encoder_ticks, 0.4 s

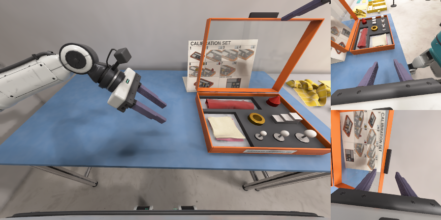R joints 108 51 -69 59 74 -69 -83, 710 -462 431, 84 -1 -54, 54 -1 84, 71. L joints 80 47 -71 115 107 -62 -27, 404 11 178, -1 -71 -71, -100 2 0, 59. Torso joints 344. Base. Head 0 48. Camera 149 0 471, 67 0 -74, 0 -100 0
3272,2630,1269,2723,2885,1262,1108,71,2954,2580,1240,3355,3270,1338,1739,59,344,0,0,2048,2047,2593

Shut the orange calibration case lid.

3267,2623,1268,2713,2884,1270,1104,70,2953,2579,1240,3354,3270,1338,1739,59,344,0,0,2048,2047,2593
